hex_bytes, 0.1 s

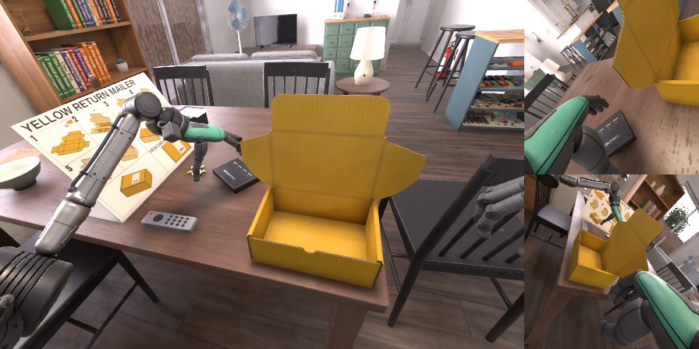R 319 297 209, -18 97 13, -72 -22 66, 34, tips 15 22 124, 21 71 125, 4 71 125, -13 72 122, -27 74 110. L -132 334 491, 9 100 4, -83 10 -55, 96, tips 15 21 118, 21 -114 119, 4 -114 120, -12 -115 117, -28 -112 97. Base. Head 18 22. Camera 1186, -5 60 80, 100 8 0

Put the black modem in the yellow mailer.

800800800800800800A5880080080080080080080080080080080080080080080074773B8427AF7F77D30007FF8257F68007D27ED8007E57FC800800800800800800800800800800800
